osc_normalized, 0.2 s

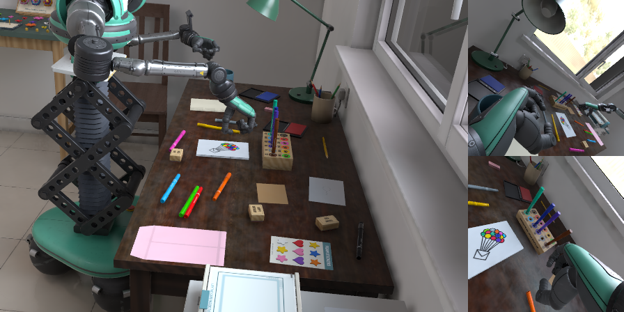R 518 -344 119, -5 -10 -99, 89 44 -9, 14, tips 18 26 107, 17 67 108, 7 43 74, -10 40 66, -22 39 59. L 353 259 196, -1 -99 -17, -100 1 0, 14, tips 17 -26 107, 18 -67 108, 6 -44 74, -10 -40 66, -22 -39 59. Base. Camera 538 -1815 780, -1 90 -44, 100 5 8

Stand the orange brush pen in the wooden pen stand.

[0.024, -0.084, -0.073, 0.029, -0.022, -0.226, 0.70, 0.000, 0.000, 0.000, 0.000, 0.000, 0.000, 0.000, 0.000, 0.000, 0.000, 0.000, 0.000, 0.000, 0.000, 0.000, 0.000, 0.000, 0.000, 0.000, 0.000, 0.000, 0.71, 0.000, 0.000, 0.000, 0.000, 0.000, 0.000, 0.000, 0.000, 0.000, 0.000, 0.000, 0.000, 0.000, 0.000, 0.000, 0.000, 0.000, 0.000]
